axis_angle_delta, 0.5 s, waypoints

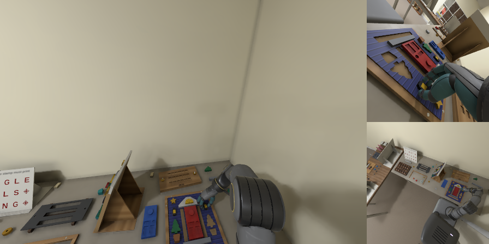R 401 -33 26, 1 2 -100, 3 100 2, 19, tips 13 24 104, 20 56 105, 5 56 105. Base. Camera 31 143 643, 91 -15 -39, -17 -99 0

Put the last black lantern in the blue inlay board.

position: 0.0 0.0 2.0; gripper: 2.4; thumb: 0.0 -0.4 0.0; index: 0.0 0.2 0.0; middle: 0.0 0.2 0.0
base: 0.0 0.0 0.0
